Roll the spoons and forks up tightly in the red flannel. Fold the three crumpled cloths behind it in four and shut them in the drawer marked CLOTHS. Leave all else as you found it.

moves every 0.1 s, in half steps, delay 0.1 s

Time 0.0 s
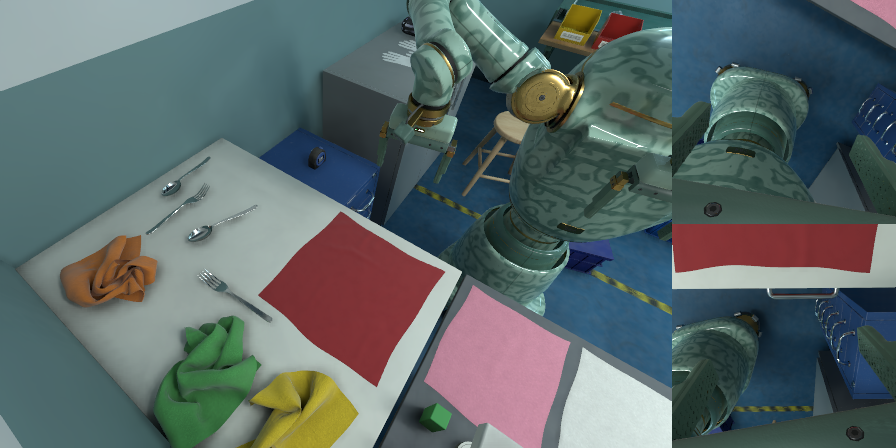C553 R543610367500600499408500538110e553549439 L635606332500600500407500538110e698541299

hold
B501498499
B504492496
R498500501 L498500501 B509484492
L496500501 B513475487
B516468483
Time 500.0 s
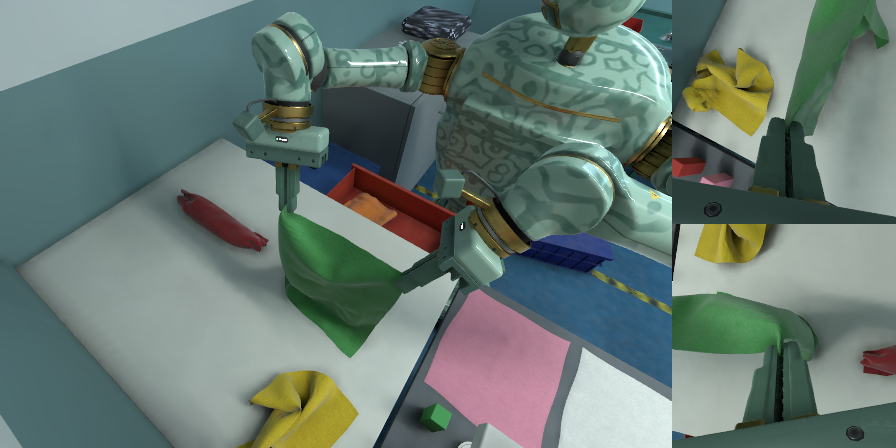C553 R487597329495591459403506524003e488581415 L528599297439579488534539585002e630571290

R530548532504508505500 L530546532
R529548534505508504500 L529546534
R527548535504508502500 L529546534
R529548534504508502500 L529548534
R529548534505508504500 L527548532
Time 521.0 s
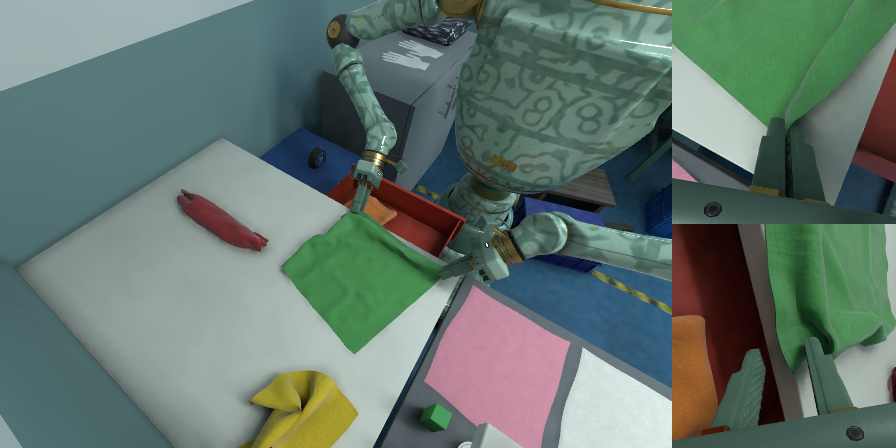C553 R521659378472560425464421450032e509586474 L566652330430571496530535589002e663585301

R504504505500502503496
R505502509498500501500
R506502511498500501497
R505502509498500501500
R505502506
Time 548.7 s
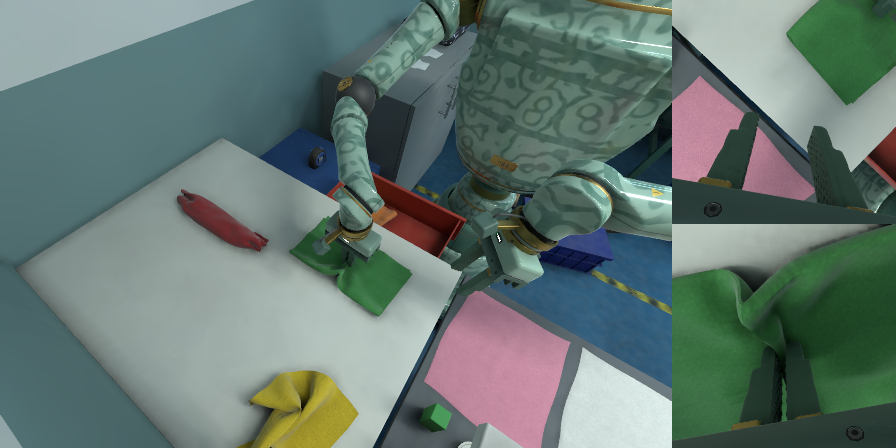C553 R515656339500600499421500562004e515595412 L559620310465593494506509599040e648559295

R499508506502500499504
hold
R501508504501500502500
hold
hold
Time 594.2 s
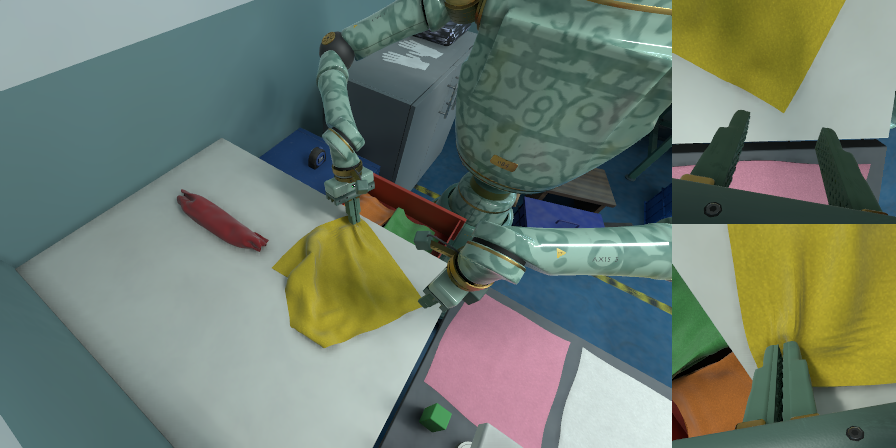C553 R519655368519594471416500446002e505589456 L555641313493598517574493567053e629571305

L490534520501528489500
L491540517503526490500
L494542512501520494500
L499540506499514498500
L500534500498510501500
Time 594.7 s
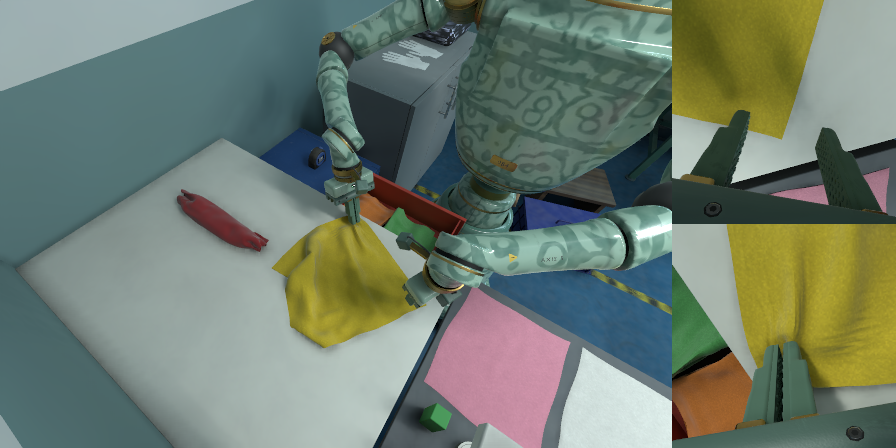C553 R519655368519594471416500446002e505589456 L553651317505598519586486549053e619576315

L500526500
L500518500500502500500
L502510499
hold
hold
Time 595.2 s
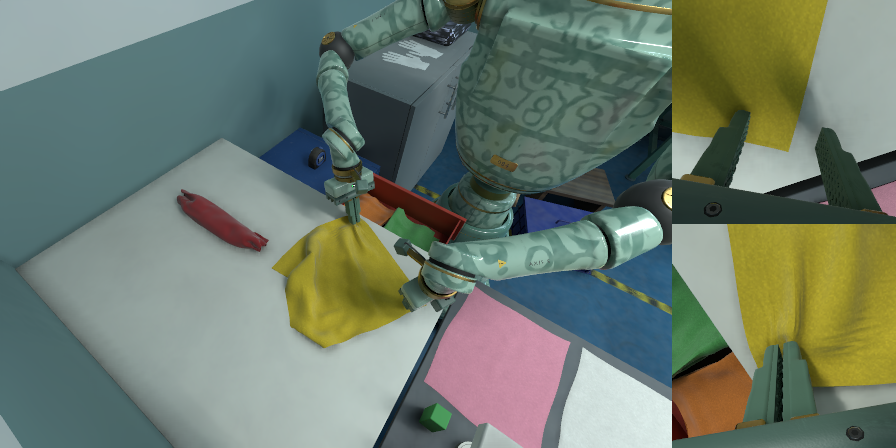C553 R519655368519594471416500446002e505589456 L552656317505598519588487546053e617580318

hold
R501500502500496500500 L509502505499496498500
R501500502500494500500 L519502511499492498500e520494480
R503498500501490502500 L529502518502488499500
R504498502503488500500 L536502523502486499500
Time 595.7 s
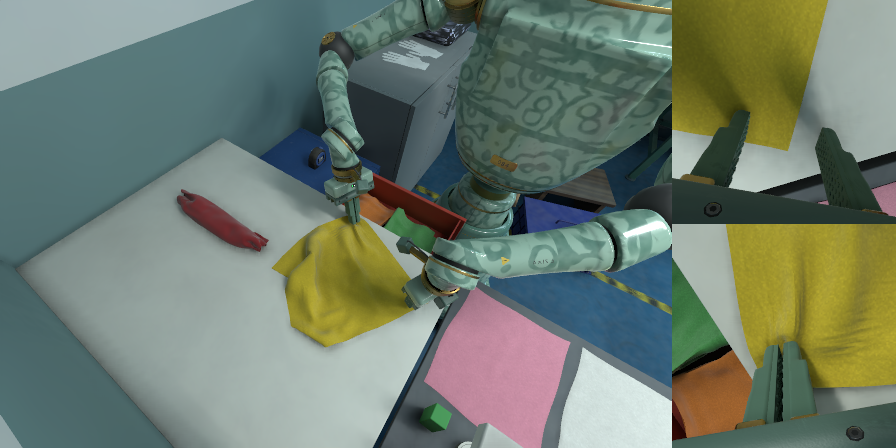C553 R519655368519594472417500444002e505589456 L555656318504598518586487549053e619579316

R505498504502486499500 L538502529502484499500
R504498502500486500500 L539502531502482499500
R504500502501486502500 L537502532502482499500
R505500504501486502500 L536502530502484499500
R505498504501486502500 L535502531503484498500
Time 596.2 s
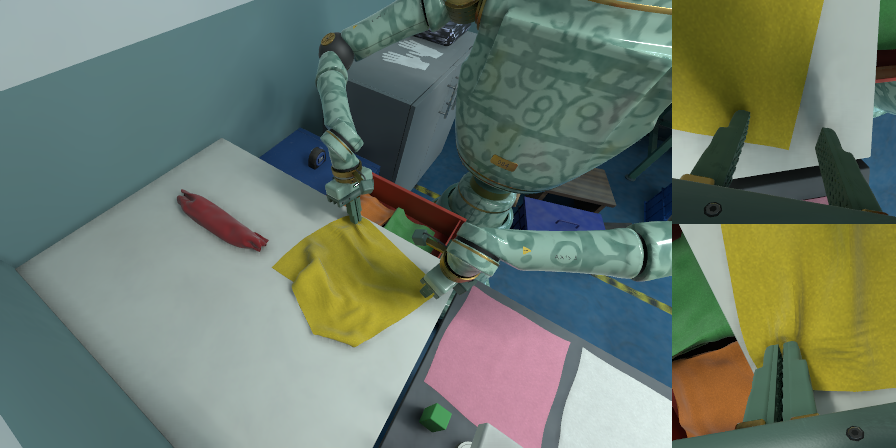C553 R520655369522594476425500434002e504589454 L563656326501598518578488561053e630579308

R504498505501488502500 L534502534503482500500
R505500506501488502500 L534502534503482500500
R506500505501488502500 L534504534501482502500
R506500505501488502500 L531504534501484504500
R506500505500488500500 L530504535501486507500
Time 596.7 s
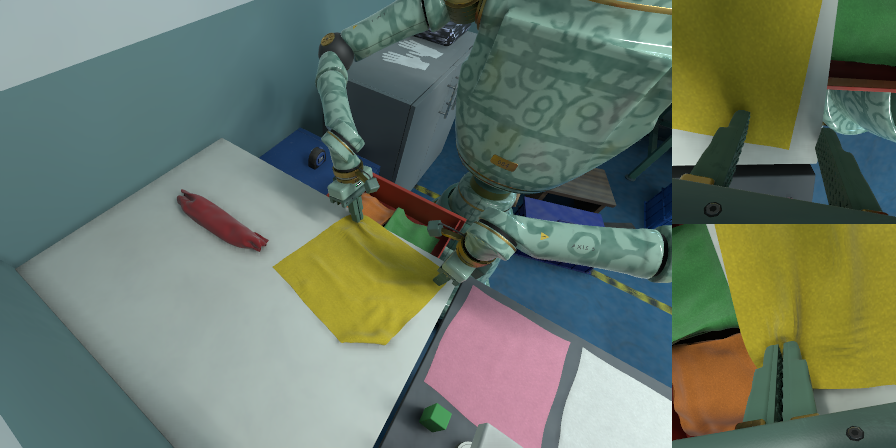C553 R521655370523595479433500426002e504589453 L571656334496598518568490573053e638579304

R506498505500488500500 L526508530494490512500
R505498506500490500500 L521510524486492518500
R504498505500492500500 L515512519483494521500
R504500502500494500500 L512512516482494522500
R503500500 L510512513480494520500
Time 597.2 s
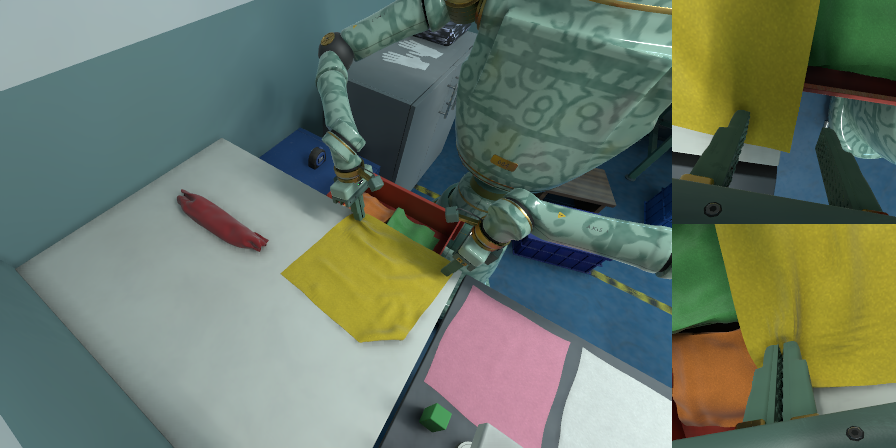C553 R523655372525595481440500420002e504589453 L576657340479598507562508578053e646581302

R501500502500498500500 L509512511480494520500
R501498502500498500500 L507512509480494520500e515524509
R502498503500498500500 L506510508480494520500
L504510505479494519500
R501500502 L504510502479496519497
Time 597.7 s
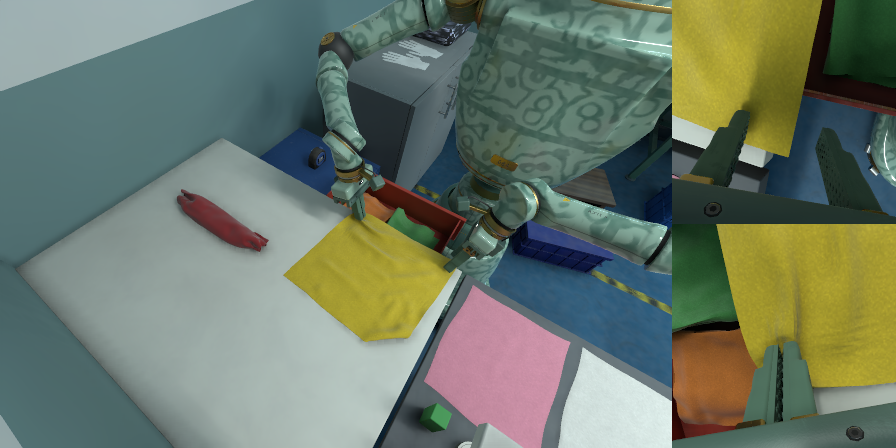C553 R523655372525595482442500419002e504589453 L577659342461591486555535576053e650587304

R501500502 L503508500478498520500
R501500502498500501500 L503508500479500522500
R501500502497500502500 L502508503479502522497
R501498502497502502500 L501506502479502522493
R501498502497502502500 L503506500479504522500
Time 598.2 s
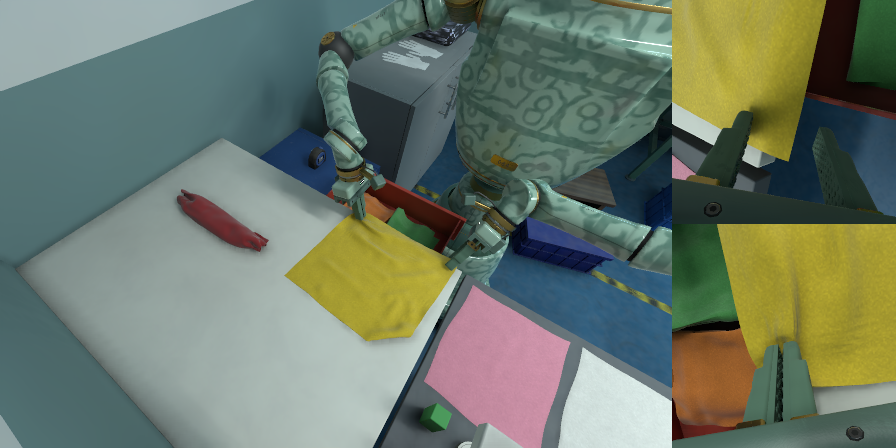C553 R523655372524595480442498419002e504589454 L576660342444577469545560566045e654596309

R501500502497502502500 L503506500480506520497e509518511
R501500502497500502500 L503506500483506518500
R501500502497500502500 L500506500487506515500
R500500500497500502500 L500504500489504511500
R500500500 L503504500493502508500
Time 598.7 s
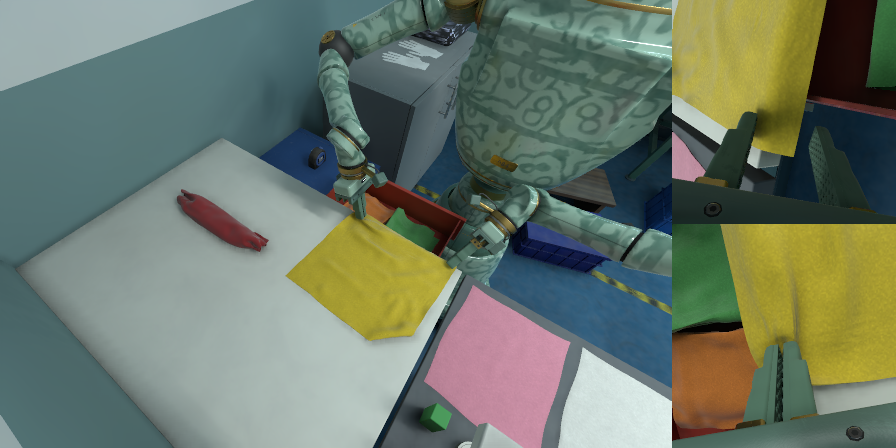C553 R523655373522595477441494420002e504589456 L576661341431560460537577552043e656601312

L503504500498502504500
L503502500500500500497
hold
L501504502502500499500
hold
hold
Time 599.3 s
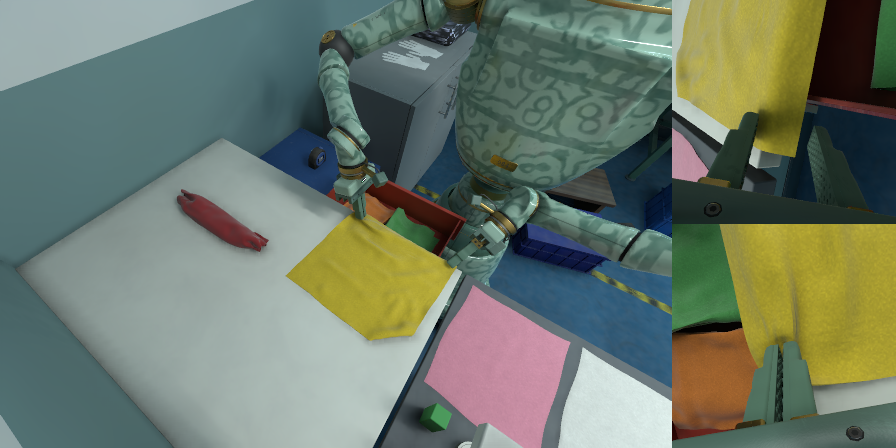C553 R523655373522595477441494420002e504589456 L576661342429557459535580549040e657602312

L503500500495500504500
L506498501489500509500
L506498501481500515500
L504498502476500518500e501524524
L504498502472498519500
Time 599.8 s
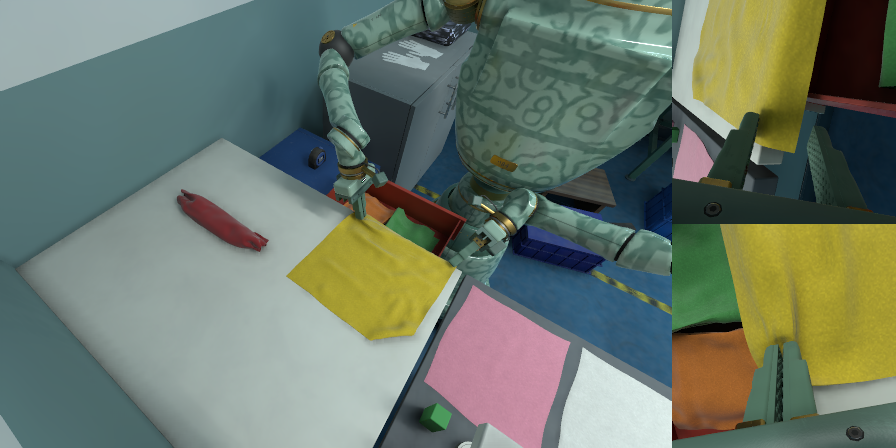C553 R523655372522595477441494420002e504589456 L577661342425546453529587540039e658604315

L501498502470498520500
L501498502472500522500
L503498500473500521497
L503498500475500517500e493518523
L503498500478500514500
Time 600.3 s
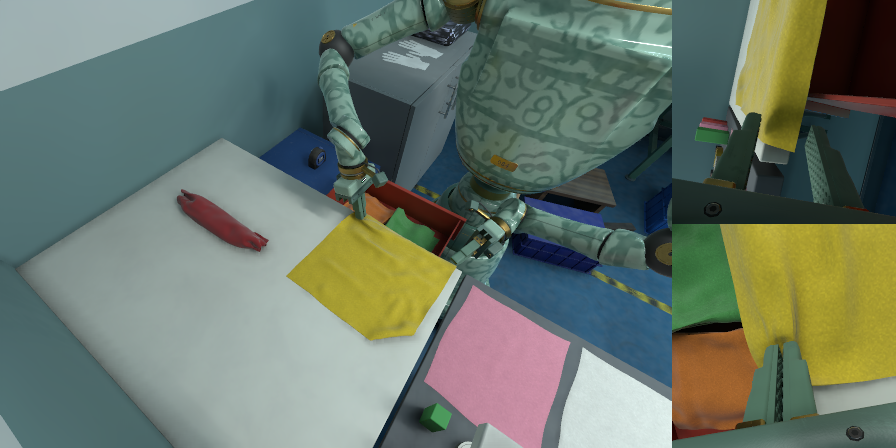C553 R523655372522595477441494420002e504589456 L577660342419519445511598517036e658611322

L500498500484500512500
L500500500489500509500
hold
L501500502498500501500
hold
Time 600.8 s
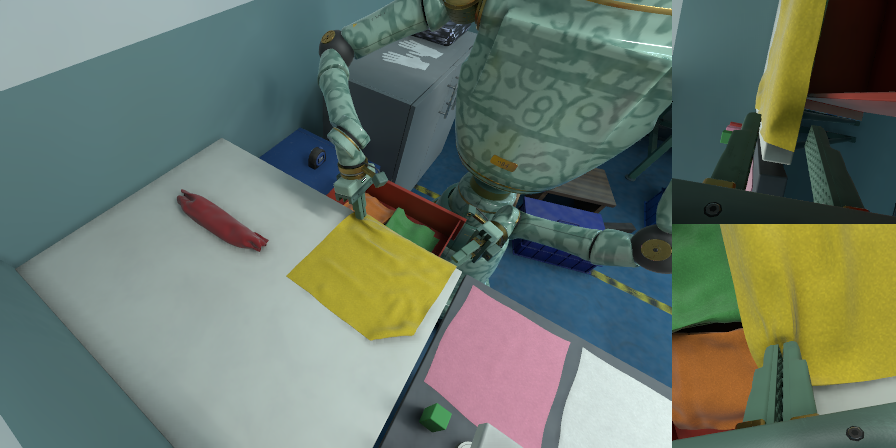C553 R523655372522595477441494420002e504589456 L578660342418506444504600506036e657614326

hold
L499500496497492502500
L497500492494484505494
L495500494491482505500
L495500494492486503494
L498496497497492502500
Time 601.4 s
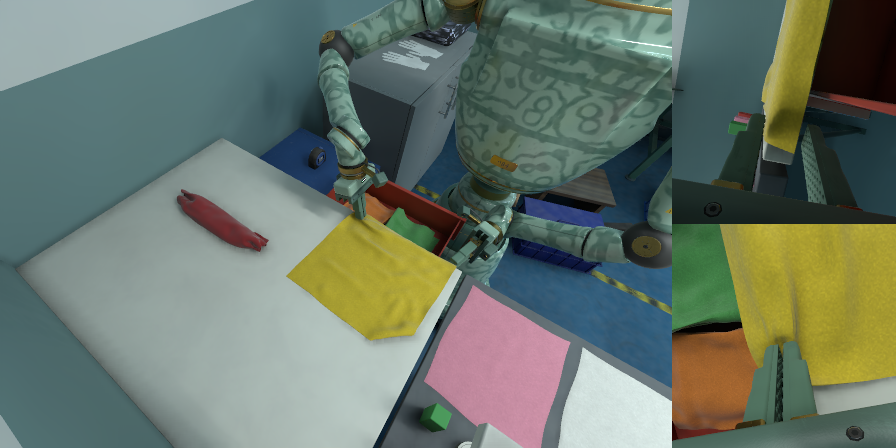C553 R523655372522595477441494420002e504589456 L577660341423501436501600501030e657617331

L502494499498496501494
L502492499
L500494500502500499494
L500492500
L500494500500500500496
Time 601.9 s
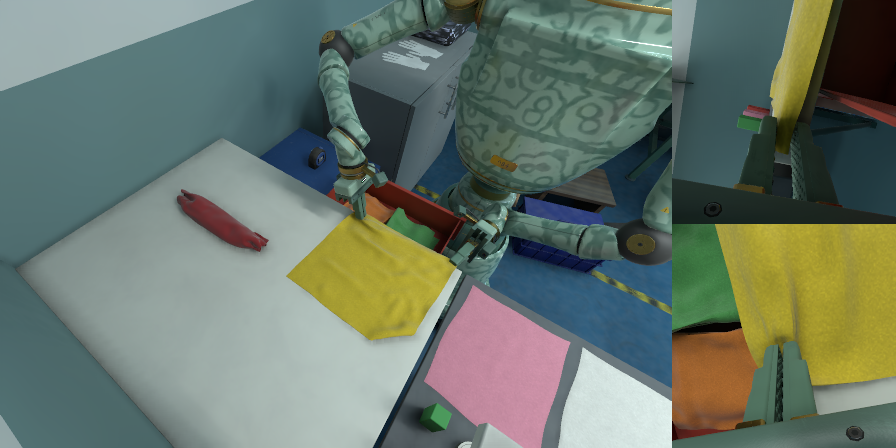C553 R523655372522595477441494420002e504589456 L577659340425499433500600500013e657618333

L501494502
L501492502500500500497
hold
L500496500500500500497
L500496500500500500497
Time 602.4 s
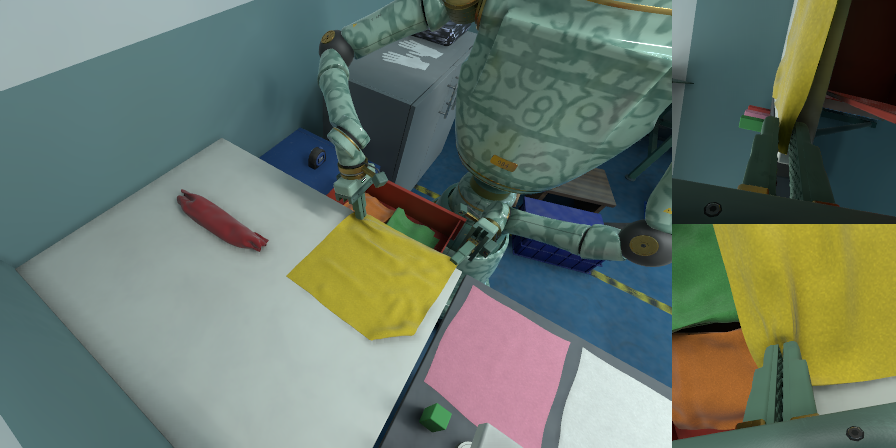C553 R523655372522595477441494420002e504589456 L577657340425500433500600500010e657617332

L500496500500500500497
hold
L501498502498500501497
hold
hold
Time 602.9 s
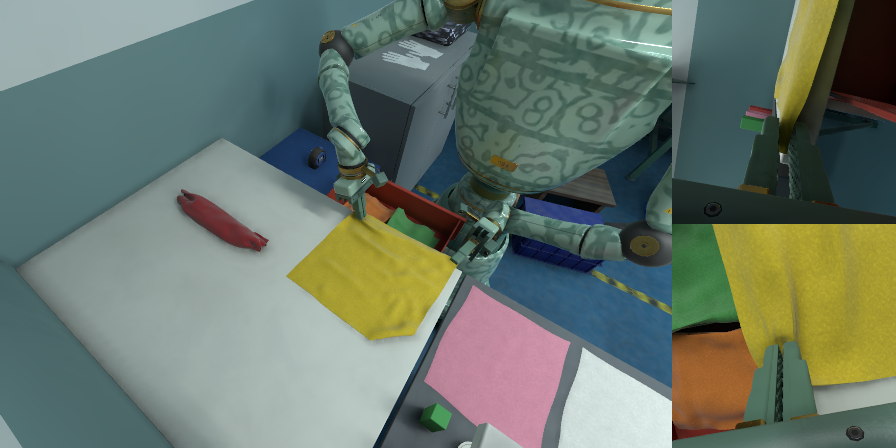C553 R523655372522595477441494420002e504589456 L577657340425499433500600499010e657617332

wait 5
L500498500500500500504
L500496500
L500496500500500500504
L501494502
L504494505
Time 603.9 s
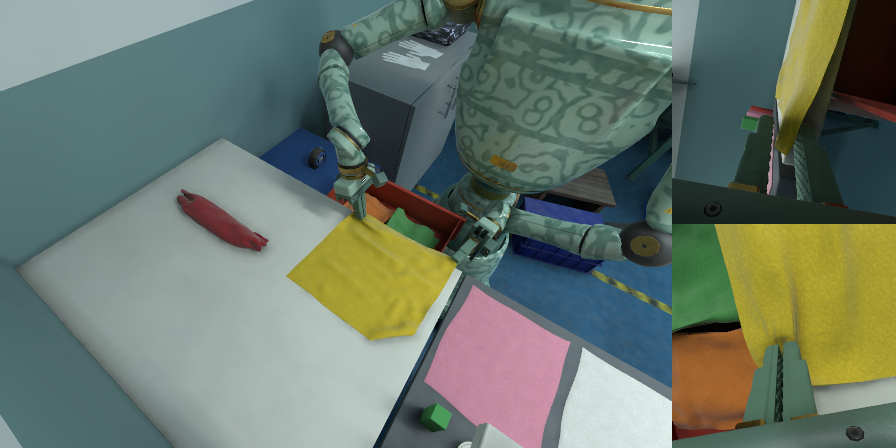C553 R523655372522595477441494420002e504589456 L577656340425499433500600499018e657617332

L505496506
L506498508
L505498506
L504500505
L500500500e494496495
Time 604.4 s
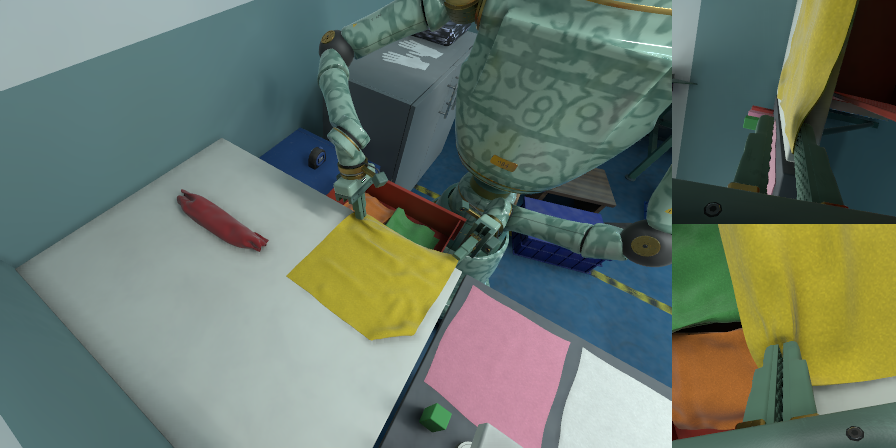C553 R523655372522595477441494420002e504589456 L578655342425499433500600499018e658618332

L496500495e492494493
L494500492
L497500492
L496498495
L498498497
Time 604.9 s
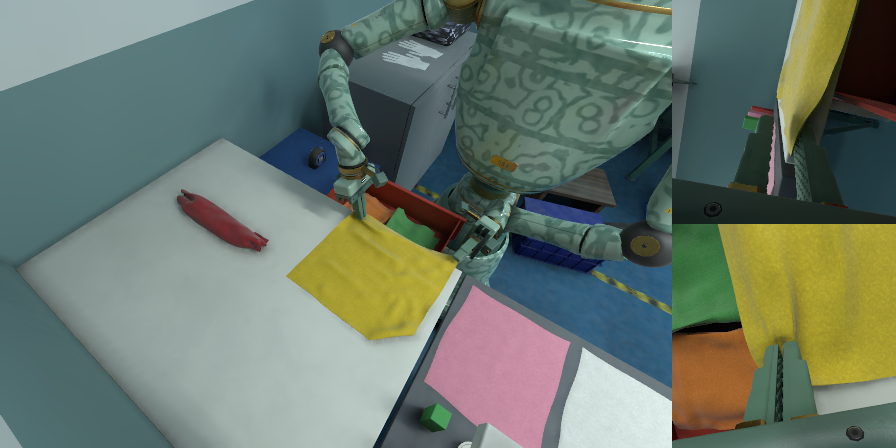C553 R523655372522595477441494420002e504589456 L577656341425499433500600499018e657617331

hold
hold
L500502500500500500494
L500504500
L500506500500500500496
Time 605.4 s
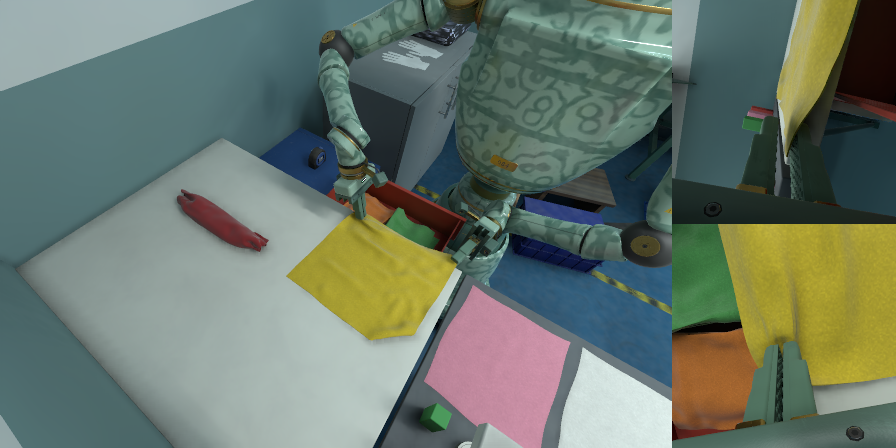C553 R523655372522595477441494420002e504589456 L577656340425499433500600499012e657617331

L501506502
L501506502500500500497
L500504500
hold
hold
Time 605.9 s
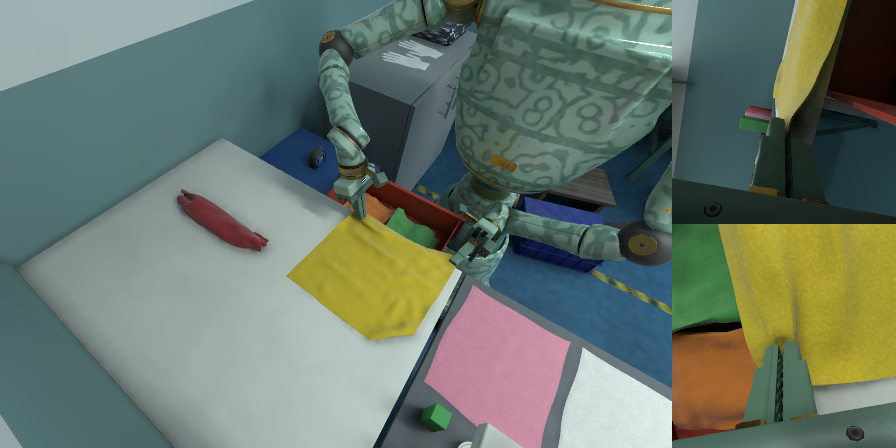C553 R523655372522595477441494420002e504589456 L577657340425499433500600499002e656617332

hold
L502500499500500500504
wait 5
R496500495
R493500491500500503500
R488500484501500504500
R487500483504500505510
R490500487502500503506
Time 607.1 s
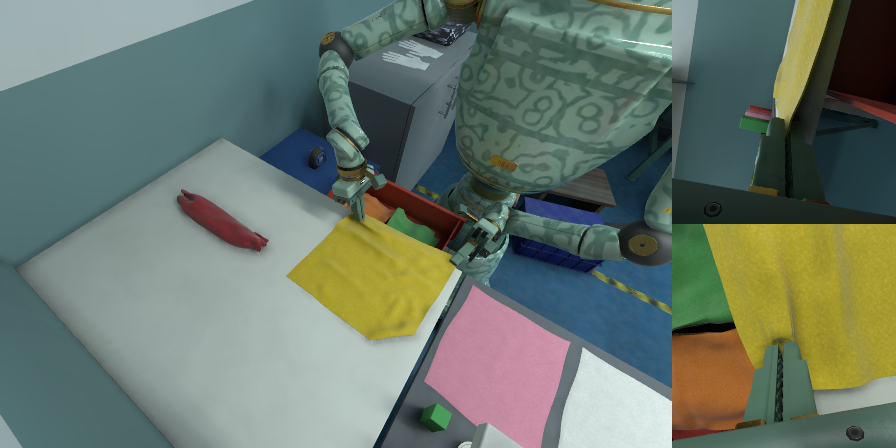C553 R522655371520595477441493420002e504589454 L577657340425499433499600499002e657617332

R498500497501500502505
R501498504
R506496508500502500511
R507494509498502501500
R509490511495502504504
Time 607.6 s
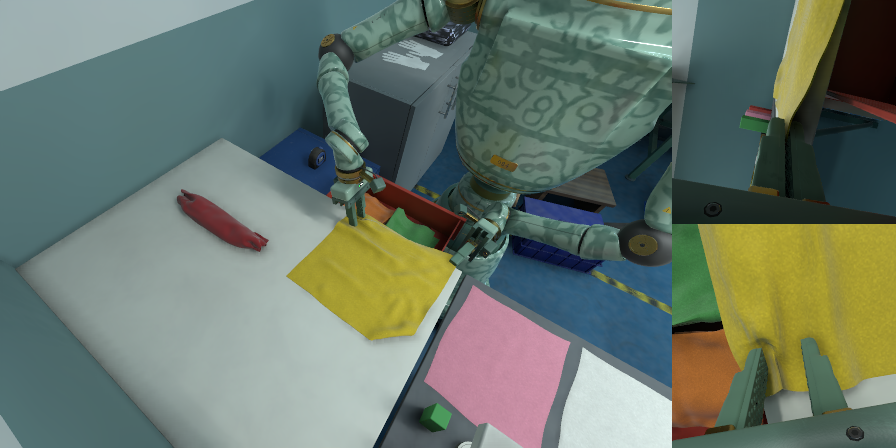C553 R521655370519596478441494420028e504589453 L577658340425499433499600499002e657617332

R506484511493502508500
R503478508492502509500
R504478505492504509500
R502480506491504507500
R502486503492502506500
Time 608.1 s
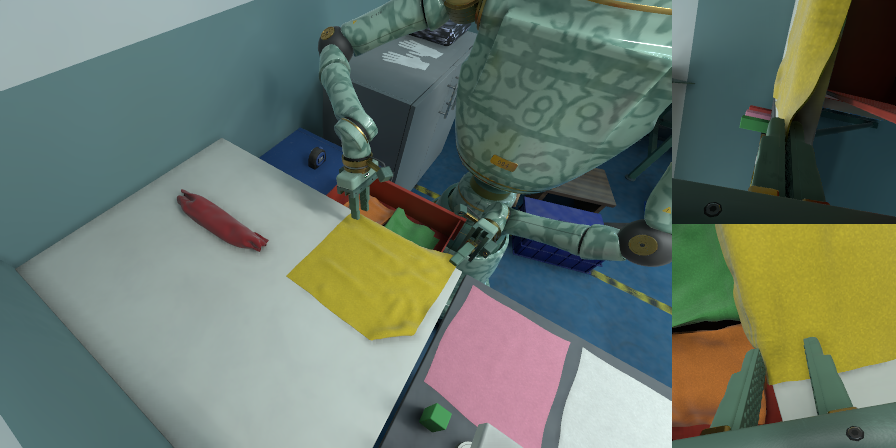C553 R522650372512595472439485422032e504587458 L577658340425499433499600499002e657617332

R500490503
R500494500498500501500
hold
hold
R491500492506500501500
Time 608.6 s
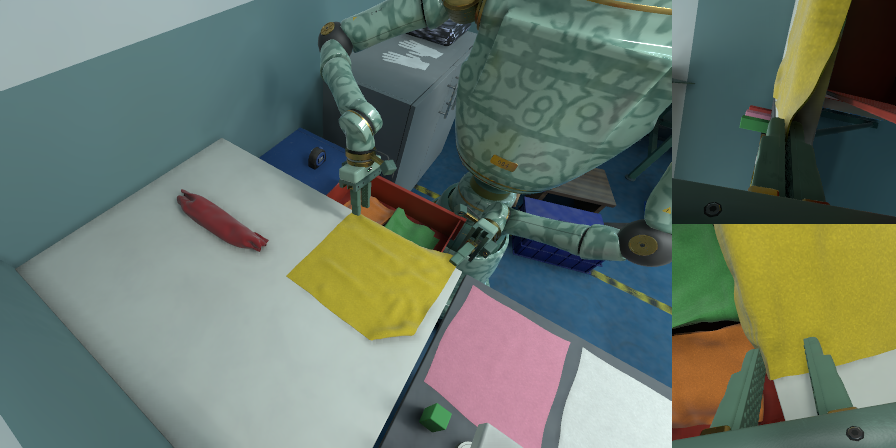C553 R523648372509594468439480423032e504586461 L577658340425499433499600499002e657617332

R482500481511498501500
R470500468515496503500 L500500500
R465500461519496505500
R461500457521498504500
R461502457518498504500
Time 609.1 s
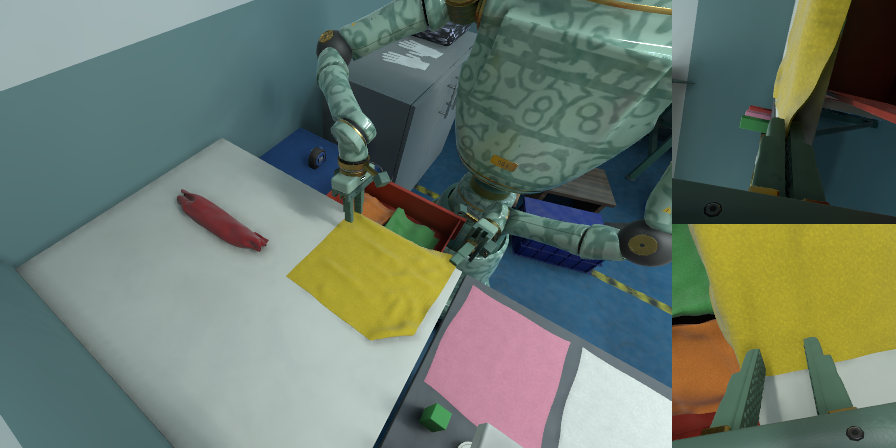C553 R517649367508597479441487420032e503588450 L577658340425499433499600499002e657617332

R461504457515498503500
R463504455514500505500
R464508454514500505500
R466514456511500504500
R473522465506500505500
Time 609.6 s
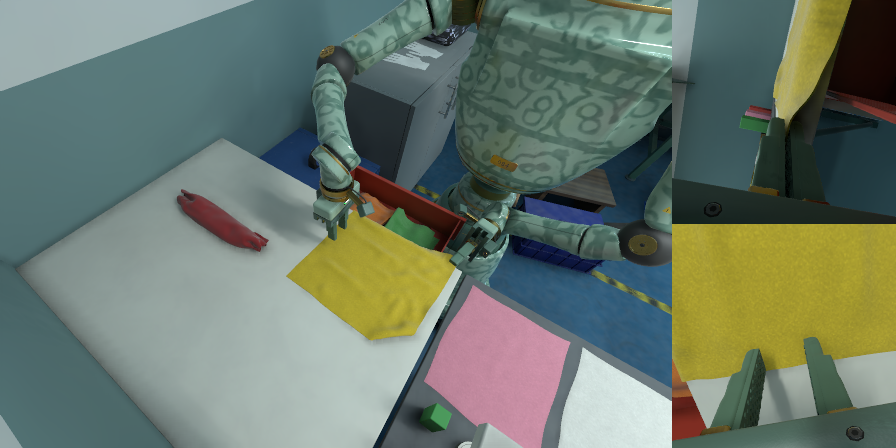C553 R507650355506600494442498418032e504588430 L577658340425499433499600499002e657617332

R481526479506500508500
R491526489505500509500
R498522497502500506500
R500514500
hold
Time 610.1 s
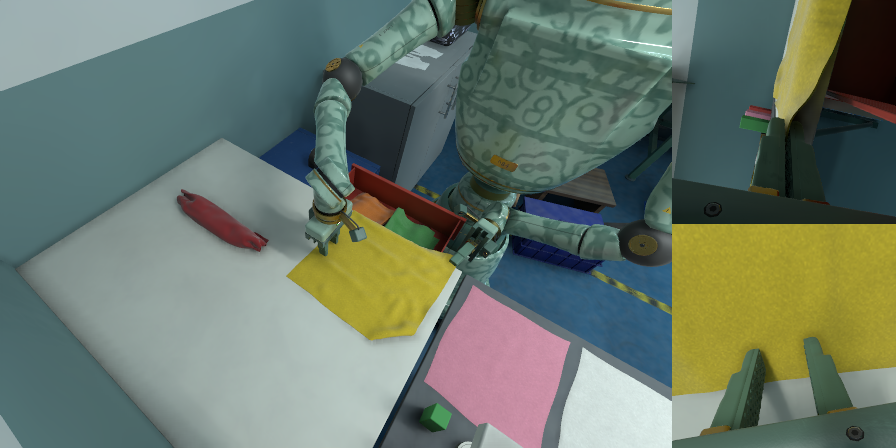C553 R503656349501600500442500418032e508590421 L577658340425499433499600499002e657617332

hold
R499500493501498502500
R498500484501496502500
R497500480500494500500
R497500482500494500500
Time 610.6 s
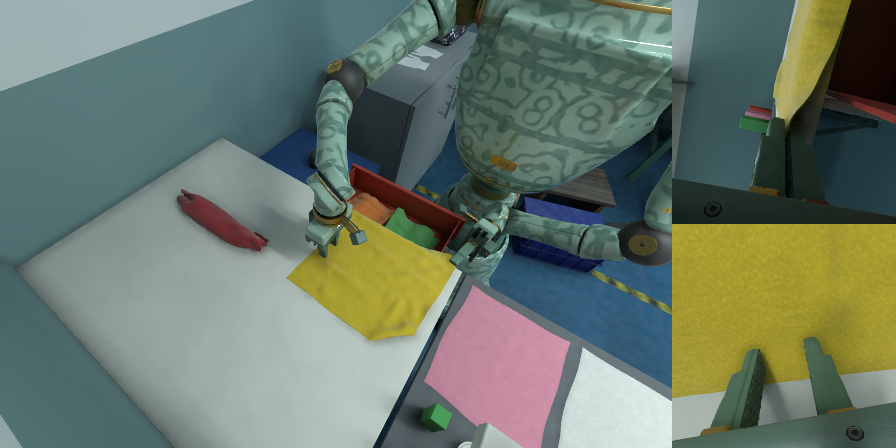C553 R503657348500600500444500417032e509590419 L577658340425499433499600499002e657617332

R497500482500494500500
R497500482500494500500
R499500488
hold
hold
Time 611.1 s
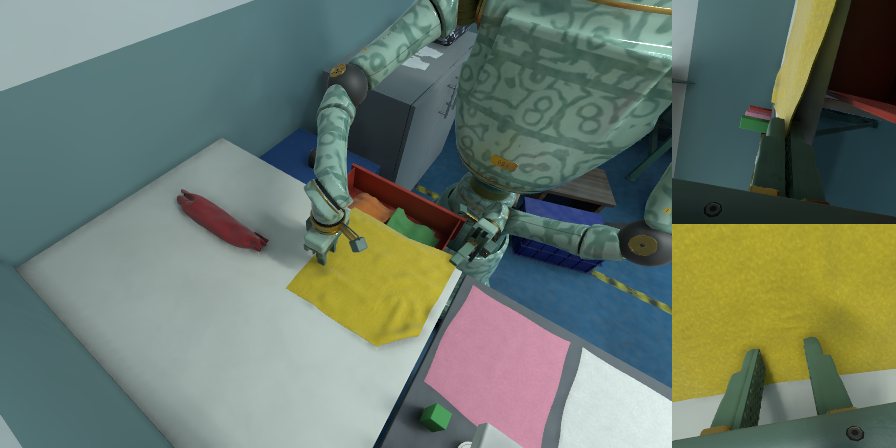C553 R502657343500600500448501415032e511590414 L577658340425499433499600499002e657617332

R504482505493504501500
R508464514484506499500
R517458535479506499500
R529464556474504500500
R537472567473502501500
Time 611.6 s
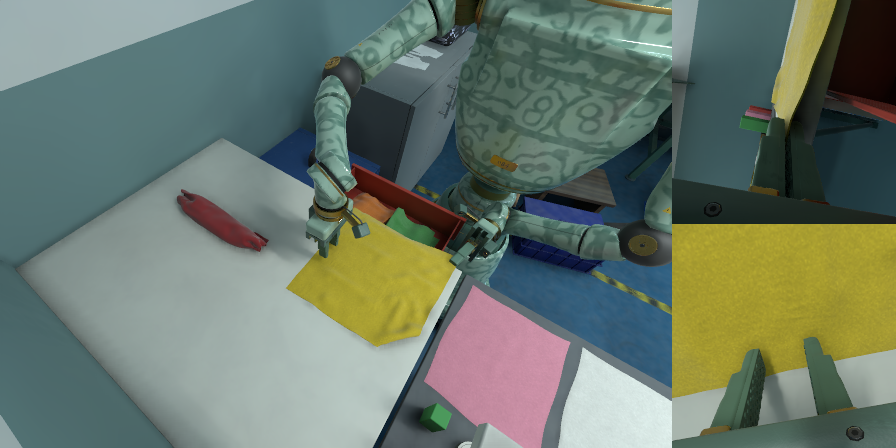C553 R504651346500600491445492417032e506589424 L577658340425499433499600499002e657617332

R541482572474502502500
R541492572474502505500
R540500571473500511500
R535502561474498512500
R530502548476498511500
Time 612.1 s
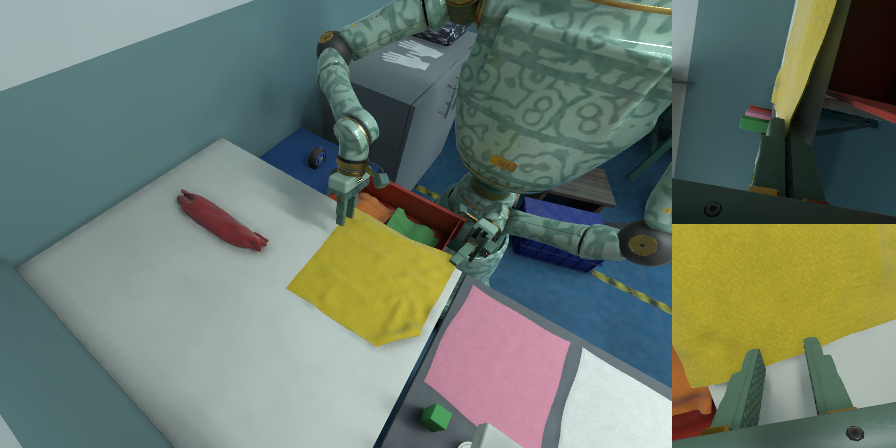C553 R513647365494594466445469423032e503587454 L577658340425499433499600499002e657617332

R521504534482498509500
R516504523488498507500
R509502511492498503500
hold
hold
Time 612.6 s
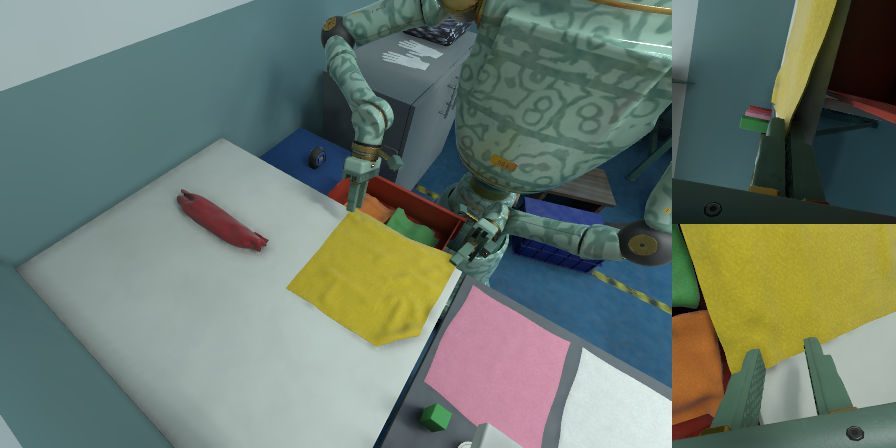C553 R518647373487587452449453428032e505585468 L577657340425499433499600499002e657617332

hold
hold
Re488480491
Re479468486
R498498501e479466486
Re482470486
